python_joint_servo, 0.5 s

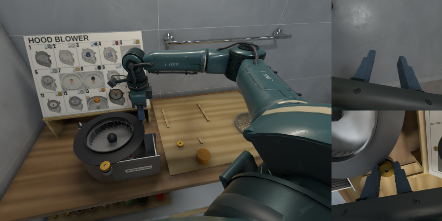R joints 91 51 -93 97 -89 87 167, 486 -256 937, 1 1 -100, 85 -52 0, 24. L joints -11 30 -88 28 -66 17 -152, -144 375 396, -42 -10 -90, -75 59 29, 41. Torso joints 376. Base. Head -40 40. Camera 95 -54 1314, 59 -49 -64, -64 -77 0
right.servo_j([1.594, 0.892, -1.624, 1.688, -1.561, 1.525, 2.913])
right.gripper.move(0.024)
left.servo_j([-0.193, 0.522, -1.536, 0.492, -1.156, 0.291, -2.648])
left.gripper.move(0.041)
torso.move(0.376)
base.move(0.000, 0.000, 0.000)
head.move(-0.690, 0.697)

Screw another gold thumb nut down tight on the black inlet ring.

right.servo_j([1.584, 0.888, -1.612, 1.679, -1.563, 1.532, 2.507])
right.gripper.move(0.036)
left.servo_j([-0.193, 0.522, -1.536, 0.493, -1.156, 0.290, -2.647])
